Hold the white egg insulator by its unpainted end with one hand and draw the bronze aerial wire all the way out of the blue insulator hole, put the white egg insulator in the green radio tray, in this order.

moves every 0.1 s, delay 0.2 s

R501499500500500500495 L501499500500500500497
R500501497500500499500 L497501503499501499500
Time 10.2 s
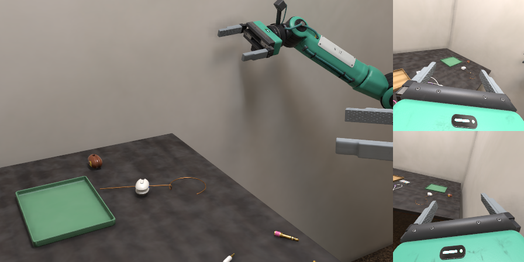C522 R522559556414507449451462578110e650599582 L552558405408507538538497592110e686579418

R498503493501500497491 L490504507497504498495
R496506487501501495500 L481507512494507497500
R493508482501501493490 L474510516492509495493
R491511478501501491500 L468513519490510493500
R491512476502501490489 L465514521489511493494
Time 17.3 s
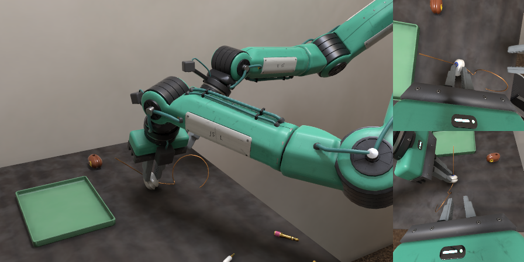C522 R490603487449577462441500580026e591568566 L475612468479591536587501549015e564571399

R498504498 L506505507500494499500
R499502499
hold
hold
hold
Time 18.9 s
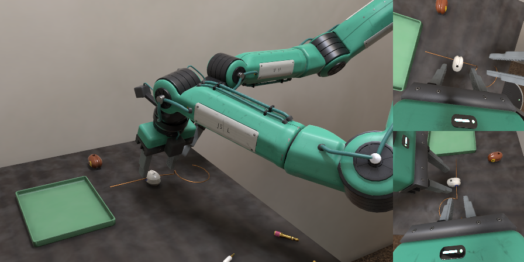C522 R488606486448577462441500581026e590567564 L477609470476591533581500559058e566573399

hold
hold
hold
hold
R513496505496501506500 L501504500500501500495
R524493509493502511500 L501509499499502500488
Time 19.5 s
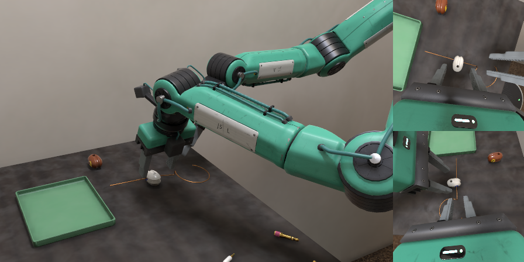C522 R488606485448577462441500581026e590566564 L477610470476591533581500559058e566573399

R533491513490502514500 L501512501499503499500
R535489512489501516500 L500513502499503499486
R535490512490502515500 L499511502
R530490510491502513500 L499506502
R519494506494501509500 L500502501
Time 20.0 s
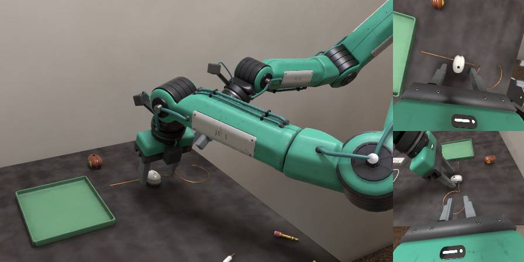C522 R500602490434560455443499582026e605580577 L477615470479592533583499556055e566574400

hold
R501499500
L501499500500500500460
L501499500500500500460
L502498500500500501460
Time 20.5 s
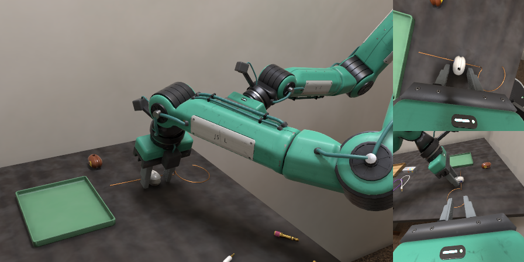C522 R507600493426547452445500583026e617587581 L477617471479592533583500555044e565574401

R502499501 L502498501500500501490
L501498501500500500490
L500498501500500500490
L501499500
hold
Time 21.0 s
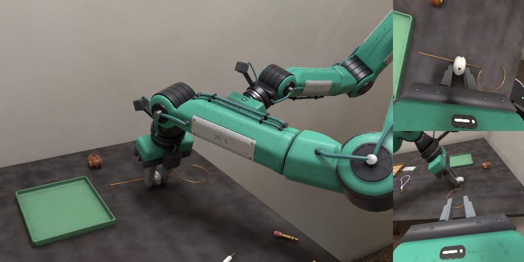C522 R508600493426547452445500583026e617587581 L477617471478592533583500555027e566574401

hold
hold
hold
L501493501
L501487501
L501479500
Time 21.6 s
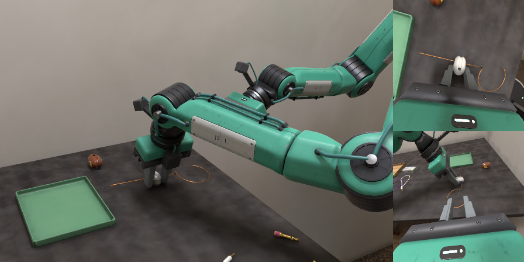C522 R508600493426547452445500583026e617587581 L477617471478592533583500555027e566574401

L501475500e492491497
L501470500
L501469500
L501471501
L501475501
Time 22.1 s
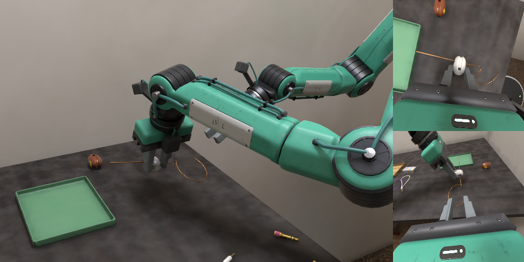C522 R508600493426547452445500583026e617587581 L477606471478592533583500555027e563571399

L501480500
L501486500
L501492500
hold
L502498501
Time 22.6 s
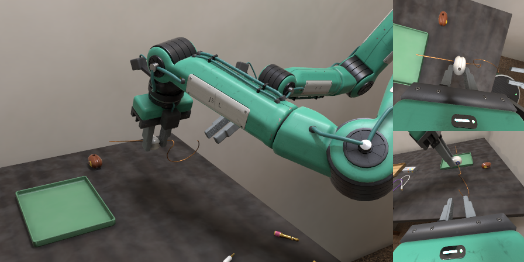C522 R508600493426547452445500583026e617587581 L477595471478592533583500555027e561568399

hold
hold
hold
hold
hold
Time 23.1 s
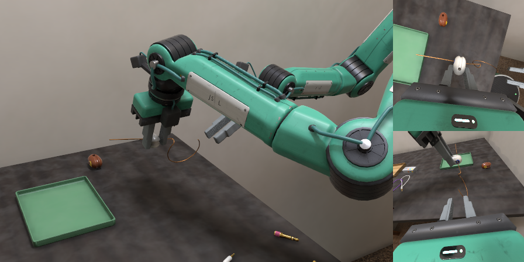C522 R508600493426547452445500583026e617587581 L477594471478592533583500555027e560568399

hold
hold
hold
hold
hold
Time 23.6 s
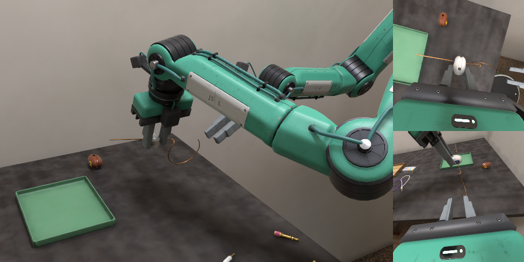C522 R508600493426547452445500583026e617587581 L477594471478592533583500555027e560568399

hold
hold
hold
hold
hold
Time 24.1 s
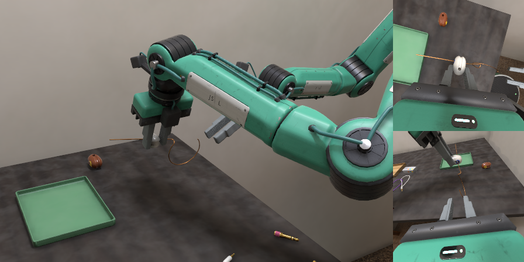C522 R508600493426547452445500583026e617587581 L477594471478592533583500555027e560568399

hold
hold
hold
hold
hold
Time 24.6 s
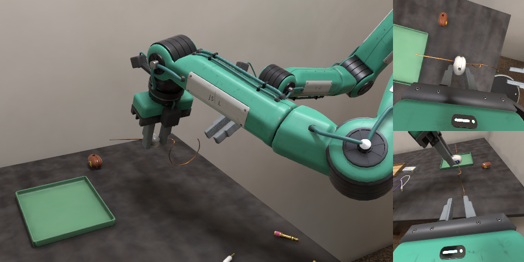C522 R508600493426547452445500583026e617587581 L477594471478592533583500555027e560568399

hold
hold
hold
hold
hold
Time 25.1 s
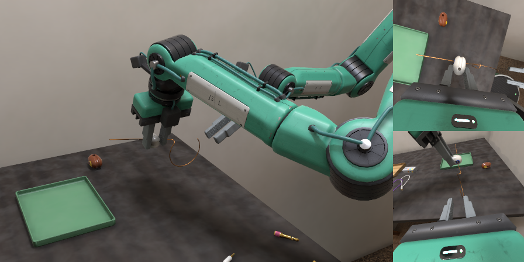C522 R508600493426547452445500583026e617587581 L477594471478592533583500555027e560568399

R490505498500500500494
R480510495
R480510493
R487507494
R495503497
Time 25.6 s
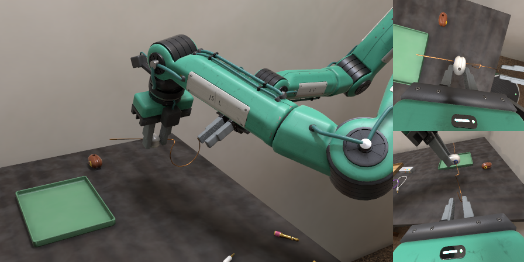C522 R502603491426547451445500583020e614586579 L477594471478592533583500555027e560568399

hold
hold
R501499500500500500480
hold
hold
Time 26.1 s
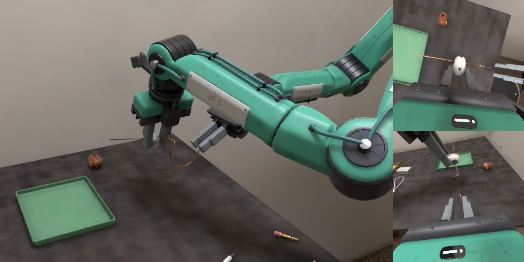C522 R499605490426547452445500583020e612585576 L477594471478592533583500555027e560568399

hold
hold
hold
hold
hold
